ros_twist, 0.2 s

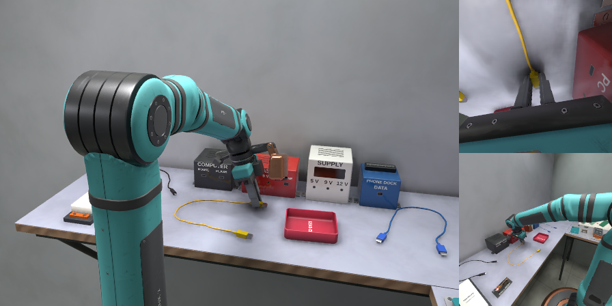R 589 17 17, 6 -31 -95, 98 18 0, 14. Camera -344 -370 543, 83 42 -36, 45 -89 0

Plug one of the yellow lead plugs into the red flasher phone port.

twist: {linear: {x: 0.002, y: -0.003, z: 0.018}, angular: {x: 0.00, y: 0.01, z: 0.02}}
gripper: {position: 0.000}
